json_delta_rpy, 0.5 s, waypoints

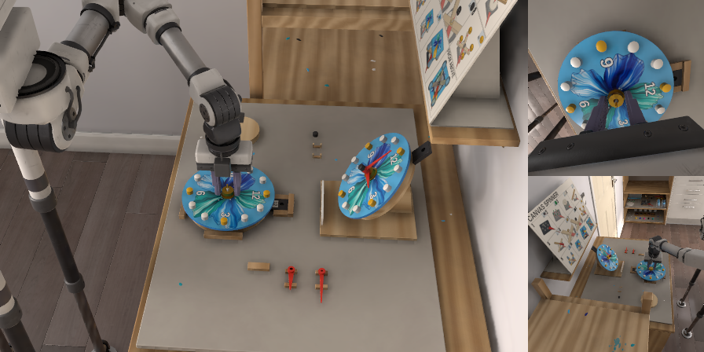R 560 76 60, 1 0 -100, 100 -7 1, 30. Base. Camera 658 -942 1089, -1 72 -70, 100 1 -1

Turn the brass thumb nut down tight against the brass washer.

{"arm": {"position": {"x": 0.3, "y": -0.2, "z": -0.3}, "rotation": {"roll": 0.1, "pitch": 0.5, "yaw": 13.5}, "grip": 0.00}, "base": {"forward": 0.3, "left": 0.2, "turn_left": 0.0}}
